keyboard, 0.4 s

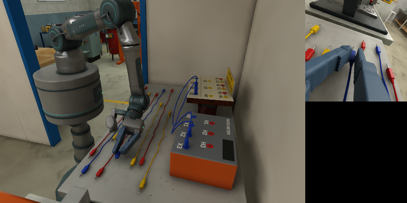R -140 493 552, -30 37 -88, -95 -5 31, 11. Base. Camera 532, -1 46 89, 100 2 0

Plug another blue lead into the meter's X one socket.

> d39 r45 w9 i7 e20 l5 x11
